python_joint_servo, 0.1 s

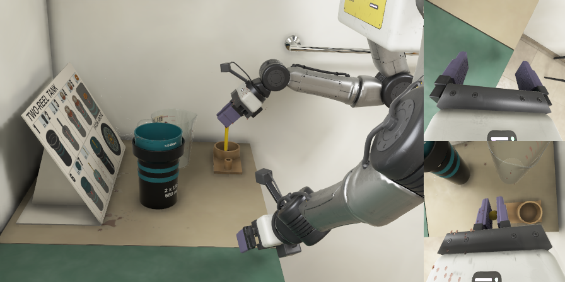R joints -31 -2 3 131 3 -55 -4, 320 -244 164, 70 0 -71, -1 -100 0, 13. L joints 48 57 -116 111 -17 -9 56, 278 187 84, 20 -67 -71, -96 -28 0, 94. Torso joints 622. Base. Camera 475 973 637, -9 -91 -40, -100 8 4
right.servo_j([-0.543, -0.037, 0.053, 2.282, 0.050, -0.956, -0.069])
right.gripper.move(0.013)
left.servo_j([0.832, 0.993, -2.029, 1.943, -0.293, -0.153, 0.973])
left.gripper.move(0.094)
torso.move(0.622)
base.move(0.000, 0.000, 0.000)

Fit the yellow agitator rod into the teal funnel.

right.servo_j([-0.425, -0.025, -0.008, 2.332, 0.045, -1.127, -0.092])
right.gripper.move(0.000)
